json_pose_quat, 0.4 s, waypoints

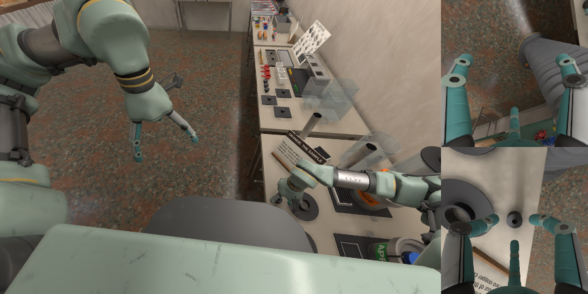R 326 -239 871, 0 0 -100, 50 86 0, 59, tips 0 -38 146, 32 18 146, -32 19 146. L 338 183 1222, 0 0 -100, 0 -100 0, 142, tips 0 82 147, 71 -41 147, -71 -41 147. Base. Camera 99 7 1525, 58 6 -81, 10 -100 0
{"right": {"position": [0.326, -0.239, 0.871], "rotation": [0.001, 0.260, 0.966, 0.001], "gripper": 0.059, "thumb": [0.000, -0.038, 0.146], "index": [0.032, 0.018, 0.146], "middle": [-0.032, 0.019, 0.146]}, "left": {"position": [0.338, 0.183, 1.222], "rotation": [0.000, 1.000, 0.000, -0.001], "gripper": 0.142, "thumb": [0.000, 0.082, 0.147], "index": [0.071, -0.041, 0.147], "middle": [-0.071, -0.041, 0.147]}, "base": [0.000, 0.000, 0.000]}

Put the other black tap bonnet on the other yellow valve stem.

{"right": {"position": [0.328, -0.239, 0.837], "rotation": [0.002, 0.260, 0.966, 0.002], "gripper": 0.052, "thumb": [0.000, -0.037, 0.146], "index": [0.032, 0.019, 0.146], "middle": [-0.032, 0.018, 0.146]}, "left": {"rotation": [0.000, 1.000, 0.000, -0.002]}}
